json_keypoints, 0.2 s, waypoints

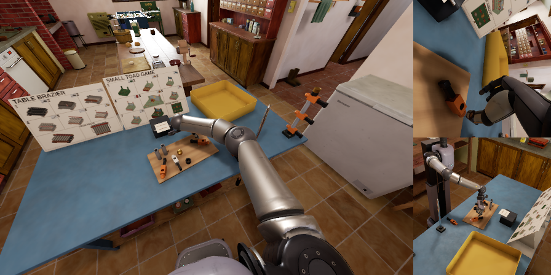R 645 -114 94, -16 -38 -91, 92 -39 0, 25, tips 13 13 104, 13 65 105, 6 36 62, -8 34 55. Base. Head -15 49. Camera 127 -21 658, 64 -17 -75, -26 -97 0
{"arm": {"points": [664.4, -69.1, 203.0, 624.3, -105.6, 93.6, 666.1, -123.0, 93.5], "thumb": [13.0, 12.8, 104.4], "index": [12.8, 65.1, 105.4], "middle": [5.5, 36.2, 62.4], "ring": [-8.1, 34.0, 55.2]}, "base": [0.0, 0.0, 0.000], "head": [-0.261, 0.849]}

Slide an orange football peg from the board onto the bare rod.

{"arm": {"points": [662.1, -70.0, 183.2, 623.6, -107.2, 73.7, 662.6, -123.3, 73.6], "thumb": [12.9, 16.4, 103.9], "index": [13.3, 62.2, 104.9], "middle": [5.5, 36.2, 62.5], "ring": [-9.1, 34.0, 55.2]}, "base": [0.0, -0.2, 0.000]}
